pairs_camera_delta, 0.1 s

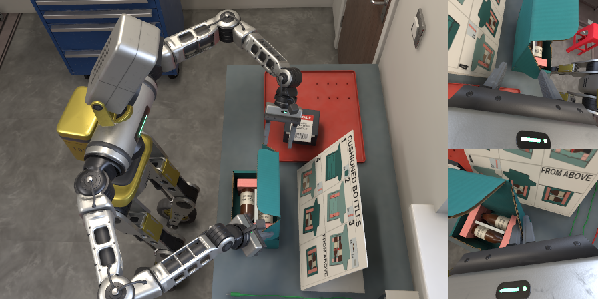R 128 245 1335, 67 7 74, 46 74 -49, 2. L 171 -22 1447, -13 94 32, -99 -14 1, 66. Base. Camera 1438, -7 -52 -85

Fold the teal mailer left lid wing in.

R: position x=+1 y=-1 z=+0 rotation rx=+0.1 ry=+0.6 rz=+1.9 grip=-2 | L: position x=-13 y=+20 z=-9 rotation rx=-0.8 ry=+4.7 rz=+7.8 grip=+1
